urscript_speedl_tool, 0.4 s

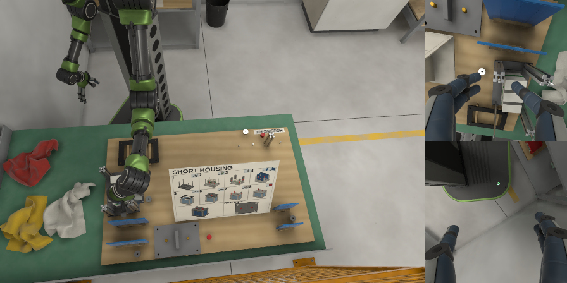R -637 1398 938, 0 100 0, -41 0 -91, 126, tips 0 -75 146, 12 74 147, -12 74 147. L -250 1064 223, 4 100 -1, -98 3 -17, 52, tips 0 35 146, 12 -34 147, -12 -34 146. Base. Camera 2075, 6 91 41, 100 -7 0

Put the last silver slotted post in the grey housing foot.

speedl(in_tool([0.000, 0.000, 0.000, 0.00, 0.00, 0.00]), a=5) # right
rq_move(0) # right
set_thumb([0.000, 0.000, 0.000]) # right
set_index([0.000, 0.000, 0.000]) # right
set_middle([0.000, 0.000, 0.000]) # right
speedl(in_tool([-0.137, -0.163, -0.058, -0.02, -0.01, -0.57]), a=5) # left
rq_move(149) # left
set_thumb([0.000, 0.000, 0.000]) # left
set_index([0.000, 0.000, 0.000]) # left
set_middle([0.000, 0.000, 0.000]) # left
set_base([0.000, 0.000, 0.000])
